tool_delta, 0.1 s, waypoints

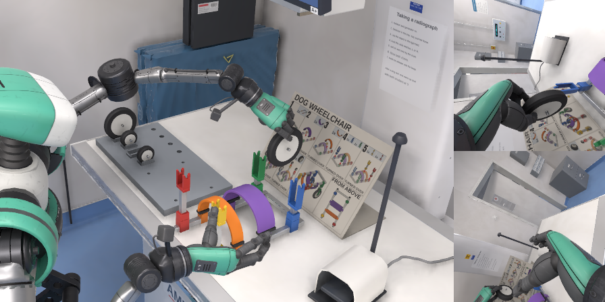R 64 722 896, 42 -11 90, 89 21 -40, 96, tips 15 -12 123, 21 106 124, 4 106 125, -13 107 122, -28 104 102. L 201 771 1353, 54 75 38, -58 0 81, 6, tips 15 -31 124, 16 -61 125, 6 -44 63, -10 -42 56, -22 -42 51. Base. Camera 1066, 3 52 85, 100 -5 0

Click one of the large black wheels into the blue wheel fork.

R500500500500500500500 L503441516501500499494t501486495i502515495m500500500r500500500l500500500 B500500500
